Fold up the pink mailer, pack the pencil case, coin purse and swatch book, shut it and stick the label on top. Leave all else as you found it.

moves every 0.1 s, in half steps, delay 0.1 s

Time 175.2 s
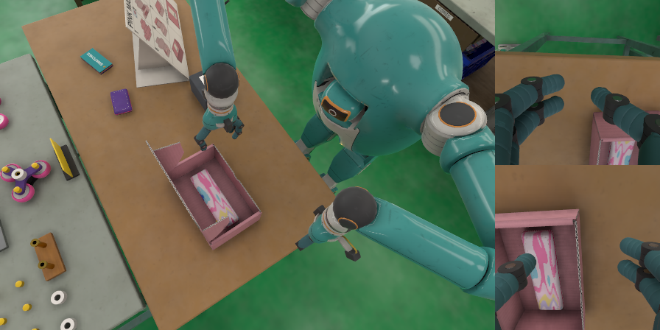C566 R491687355494600495583508555077t500452645i512547647m488546647e487602426 L552686283493600497416493446024t500521645i512480646m488480647e625627255

R477496605
R476492603500502500500
R476494603
R476494603502502499500e522510607
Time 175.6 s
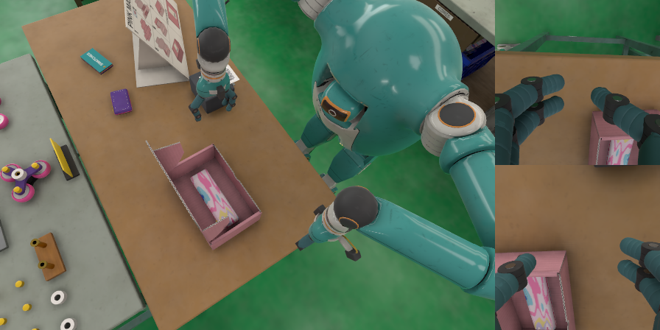C566 R486686378494600495583508555077t500452645i512547647m488546647e487603450 L552686283493600497416493446024t500521645i512480646m488480647e625627255

R478496595e526512598
R486498561
hold
hold
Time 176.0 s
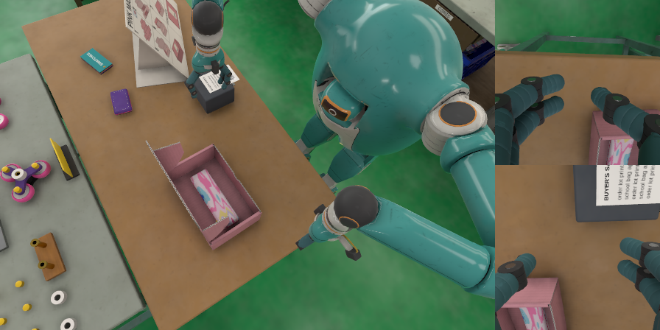C566 R483685391494600495584507554077t500452645i512547647m488546647e491605464 L552686284493600497416493446024t500521645i512480646m488480647e625627255

hold
hold
hold
hold
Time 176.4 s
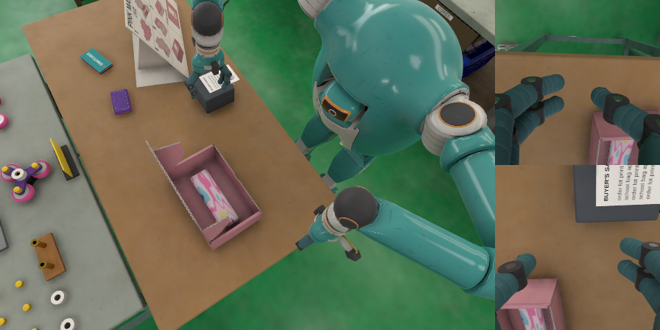C566 R483685391494600496584507554077t500452645i512547647m488546647e491605464 L552686283493600497416493446024t500521645i512480646m488480647e625627255

B500500502
B500501504
B501502507
B501503509
